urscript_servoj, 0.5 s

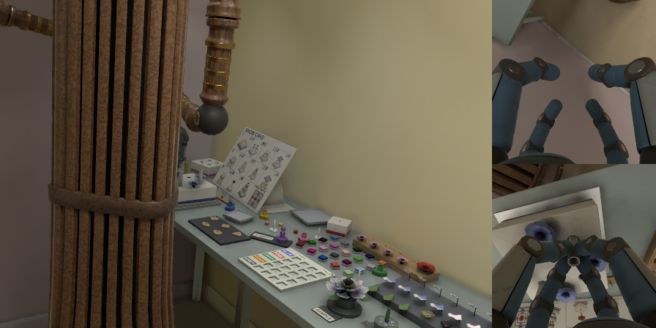R joints -33 -3 -2 99 0 -96 48, 437 6 129, -1 0 -100, 97 -23 -1, 10, tips 0 -16 178, 15 0 178, 0 14 179, -15 0 178. L joints 87 73 -117 122 61 -78 82, 457 424 321, 0 0 -100, -77 -64 0, 60, tips 0 40 179, 40 0 179, 0 -40 178, -39 0 179. Torso joints 705. Base. Camera -1518 -606 709, 96 15 -25, 18 -98 10
servoj([-0.5722, -0.0559, -0.0285, 1.7239, 0.0019, -1.6696, 0.8296]) # right
rq_move(242) # right
set_thumb([0.000, -0.016, 0.178]) # right
set_index([0.015, 0.000, 0.178]) # right
set_middle([0.000, 0.014, 0.179]) # right
set_ring([-0.015, 0.000, 0.178]) # right
servoj([1.5270, 1.2769, -2.0469, 2.1338, 1.0569, -1.3542, 1.4318]) # left
rq_move(176) # left
set_thumb([0.000, 0.040, 0.179]) # left
set_index([0.040, 0.000, 0.179]) # left
set_middle([0.000, -0.040, 0.178]) # left
set_ring([-0.039, 0.000, 0.179]) # left
set_torso([0.705])
set_base([0.000, 0.000, 0.0000])

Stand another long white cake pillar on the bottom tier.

servoj([-0.5722, -0.0597, -0.0289, 1.7253, 0.0016, -1.6667, 0.8296]) # right
rq_move(223) # right
set_thumb([0.000, -0.023, 0.178]) # right
set_index([0.023, 0.000, 0.178]) # right
set_middle([0.000, 0.023, 0.179]) # right
set_ring([-0.023, 0.000, 0.178]) # right
servoj([1.5294, 1.2778, -2.0477, 2.1375, 1.0556, -1.3545, 1.4332]) # left
set_index([0.039, 0.000, 0.179]) # left
set_middle([0.000, -0.040, 0.179]) # left
set_ring([-0.040, 0.000, 0.179]) # left
set_base([0.000, 0.000, 0.0002])
